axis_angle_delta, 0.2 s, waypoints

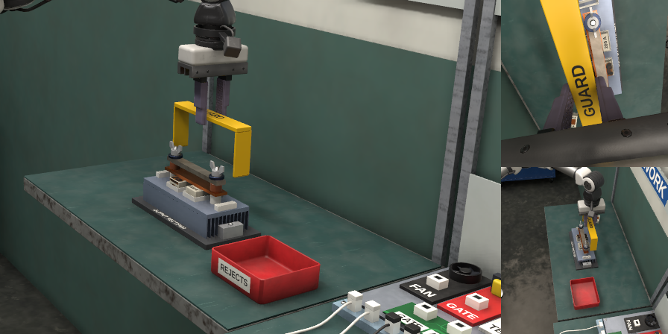R 796 -32 964, 0 0 -100, -100 -8 0, 29. Camera 132 -1244 1310, 50 81 -30, 86 -51 5

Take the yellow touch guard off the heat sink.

position: 4.0 0.3 -3.8; rotation: 0.93 -0.26 -0.26 0.1; gripper: 0.0
